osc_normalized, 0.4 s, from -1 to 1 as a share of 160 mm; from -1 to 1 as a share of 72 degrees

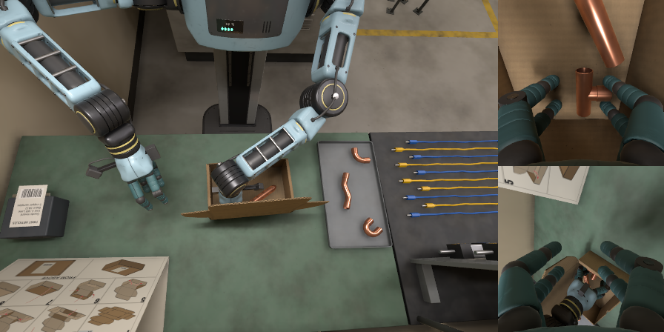R 536 -232 197, 50 21 -84, -78 -32 -55, 46, tips 19 -31 131, 19 32 131, -19 31 131, -19 -31 131. L 517 -51 21, 0 0 -100, 100 5 0, 52, tips 19 34 131, 19 -34 132, -19 -34 131, -19 34 131. Base. Camera 667 -48 795, -31 7 -95, 4 100 6

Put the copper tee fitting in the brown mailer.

[0.000, 0.000, 0.000, 0.000, 0.000, 0.000, 0.16, 0.000, 0.000, 0.000, 0.000, 0.000, 0.000, 0.000, 0.000, 0.000, 0.000, 0.000, 0.000, -0.048, 0.041, 0.284, 0.000, 0.000, 0.000, 0.01, 0.000, 0.000, 0.000, 0.000, 0.000, 0.000, 0.000, 0.000, 0.000, 0.000, 0.000, 0.000, 0.000, 0.000, 0.000]
